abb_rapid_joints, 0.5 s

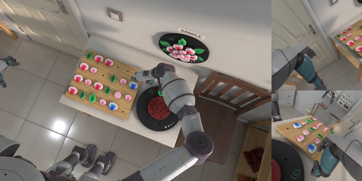R joints 81 44 -98 81 118 -55 -78, 656 -178 65, 0 -2 -100, -15 99 -1, 23, tips 24 28 134, 25 89 136, 9 54 93. L joints 48 114 -72 133 48 -26 53, 379 522 235, 1 0 -100, -100 0 -1, 119, tips 22 14 152, 30 -130 154, 6 -130 154. Torso joints 561. Base. Camera 288 -267 1412, 21 8 -97, 36 -93 0
T_ROB_R: MoveAbsJ [81.1,44.3,-98.1,81.3,118.5,-54.5,-78.1], vmax, fine, tool0;
T_ROB_R: g_MoveTo 23.2;
T_ROB_R: Set_thumb [24.4,28.0,133.7];
T_ROB_R: Set_index [25.2,89.0,135.5];
T_ROB_R: Set_middle [8.5,54.2,92.6];
T_ROB_L: MoveAbsJ [48.4,113.7,-72.0,133.4,47.5,-26.3,53.0], vmax, fine, tool0;
T_ROB_L: g_MoveTo 119.0;
T_ROB_L: Set_thumb [21.5,13.6,151.9];
T_ROB_L: Set_index [29.9,-129.6,153.6];
T_ROB_L: Set_middle [5.8,-130.1,154.5];
Set_torso [561.3];
Set_base [0.0,0.0,0.0];

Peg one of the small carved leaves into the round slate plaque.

T_ROB_R: MoveAbsJ [82.7,32.1,-100.6,80.2,113.4,-45.7,-61.7], vmax, fine, tool0;
T_ROB_R: g_MoveTo 23.0;
T_ROB_R: Set_thumb [24.3,28.1,133.7];
T_ROB_R: Set_index [25.2,88.4,135.5];
T_ROB_R: Set_middle [8.5,54.2,92.8];
T_ROB_L: MoveAbsJ [48.6,113.8,-72.0,133.4,47.5,-26.1,53.0], vmax, fine, tool0;
Set_base [0.0,-0.1,0.0];
